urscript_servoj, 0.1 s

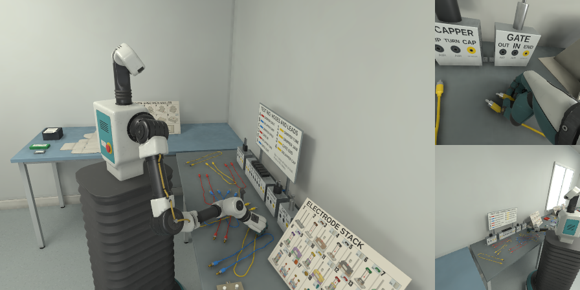R joints -16 30 99 -1 -46 84, 403 -428 -4, 36 24 -90, 55 -84 0, 0, tips 18 35 106, 19 55 108, 6 44 72, -10 40 64, -21 39 57. Torso joints 418. Base. Camera -494 -1080 846, 64 68 -37, 74 -67 4
servoj([-0.2788, 0.5224, 1.7215, -0.0250, -0.7997, 1.4699])
rq_move(255)
set_thumb([0.018, 0.035, 0.106])
set_index([0.019, 0.055, 0.108])
set_middle([0.006, 0.044, 0.072])
set_ring([-0.010, 0.040, 0.064])
set_little([-0.021, 0.039, 0.057])
set_torso([0.418])
set_base([0.000, 0.000, 0.0000])

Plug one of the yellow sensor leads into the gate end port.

servoj([-0.2790, 0.5192, 1.7157, -0.0289, -0.7962, 1.4708])
set_thumb([0.021, 0.057, 0.091])
set_index([0.024, 0.034, 0.092])
set_middle([0.006, 0.044, 0.069])
set_ring([-0.010, 0.040, 0.061])
set_little([-0.020, 0.040, 0.054])
